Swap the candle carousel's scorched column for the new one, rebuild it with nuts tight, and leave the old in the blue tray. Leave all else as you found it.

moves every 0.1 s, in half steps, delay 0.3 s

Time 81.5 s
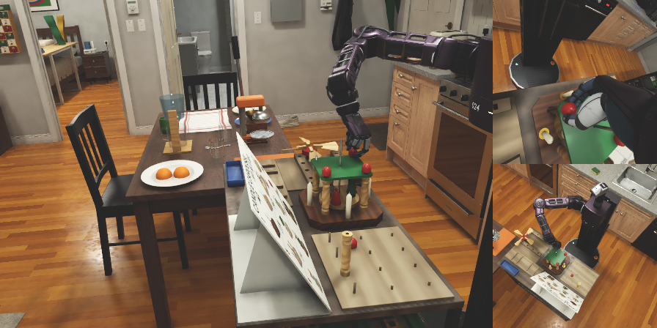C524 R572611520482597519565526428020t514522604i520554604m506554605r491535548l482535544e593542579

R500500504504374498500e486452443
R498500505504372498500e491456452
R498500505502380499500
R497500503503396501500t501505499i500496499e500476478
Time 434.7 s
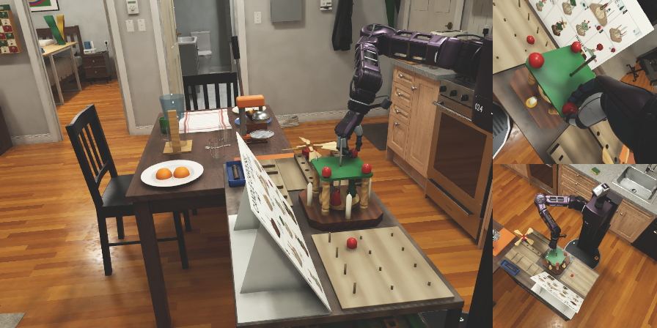C524 R572611520525596510411527464019t512524604i520554606m505555606r492535549l482534544e602541586

R503500503500568500500e480460456
R503500501502534499500
hold
hold
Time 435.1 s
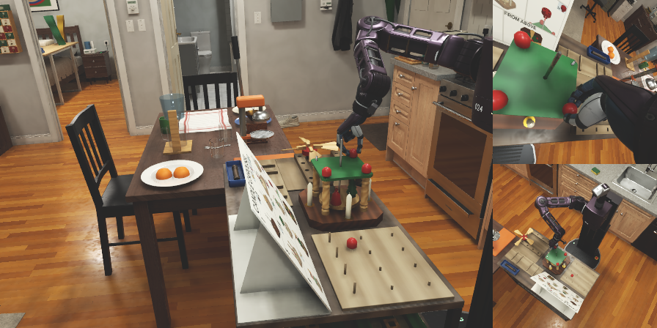C524 R572611520523597488414526543018t512523605i520554605m505555605r492535549l482534544e596535577

R503500497500500500500
R503502497500504500500t503513496i499494498m500495498
R504502498500522500500t504518494i499491497m500492497l500500499e494486485
R504502498500542500500r499501499e490474470
R504502500500560500500e487466458
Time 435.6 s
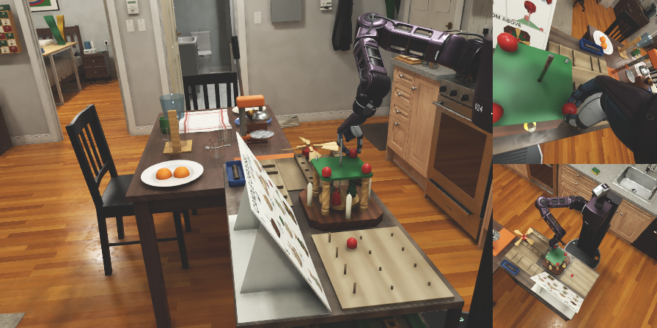C524 R572611520522597486418526550019t512523605i520553605m505555605r492535549l482534544e594532573

R504502500500570500500m500491497l500501499e486476460
R504502500500574500500t506517495r500500499e486476456
R506502500500574500500
R506502500500572500500e491488467
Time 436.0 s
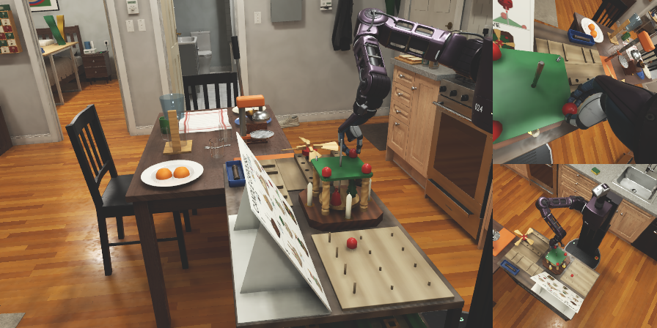C524 R572611520519597482429526565018t511524604i521553605m505555605r492536548l482534543e593528568

R506502500499564498500e493484466
R507502497501550497500e495474461
R509504496501540497500e504442429
R508502499500524500500t508517495i497493498m499489496e509440432
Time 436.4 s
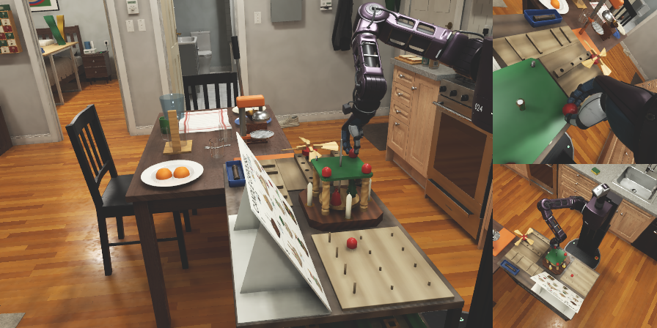C524 R572611520506596474475526593017t511524604i521552605m506556605r491536547l482535543e591524561

hold
R506502498500504500500
hold
hold
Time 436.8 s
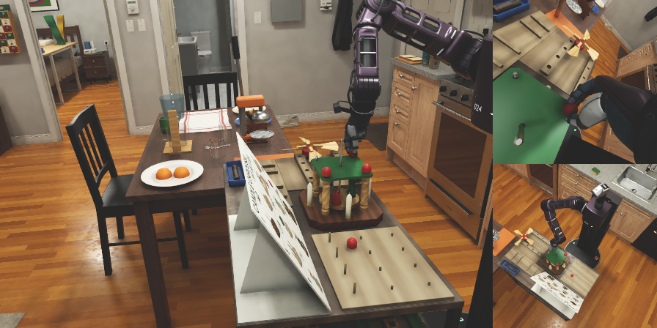C524 R572611520499597474501526597017t510525604i521552605m506557606r491536547l482535543e591515550

Rt503509498i499495499m500496499
Rt499500500i501500500m500501500
Rt500498500i500502500m500503500
Rt500496500i500504500m500505500
Rt501493500i499509500m500508500r500500501l500499501
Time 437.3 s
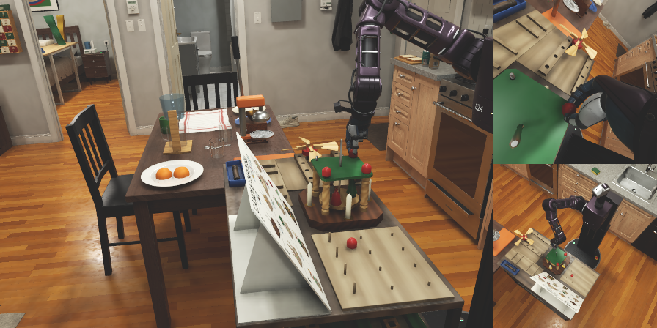C524 R572611520499597474503526597018t512524604i520554606m505554605r491536547l482535543e591514549

Rt501493500m500506500r500497503l501497503
Rt501496500i500505500r500498505l500499503
Rl500499503
R502488499t500501500i500499500l500500505
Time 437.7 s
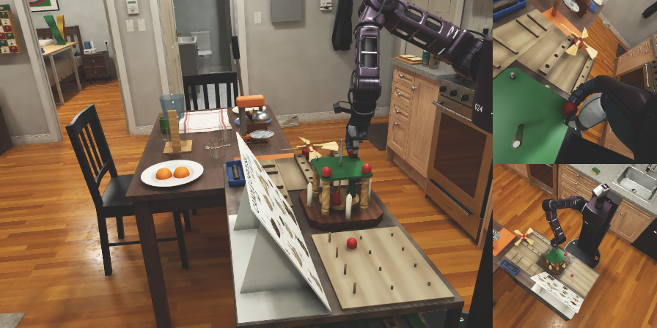C524 R572612520499597474503526596030t512518605i520560606m505561605r492536548l482535543e591514549

R502468499500498500500r500500502e510494524
R510452494497482499500e518490540
R524446484492454497500r500500502e529478544
R534448471487424495500r500500502e535472538
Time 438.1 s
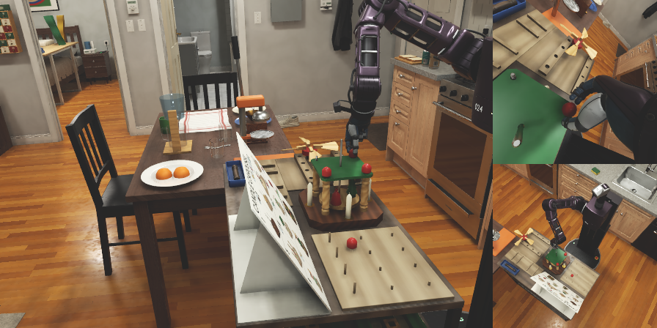C524 R572611520499597474503526596035t513516604i520563606m505563605r492534552l482533547e591514549

R539452454485404495500e529484540
R534462430487398495500e508504525
R521476407492400497500
R503492391497402499500
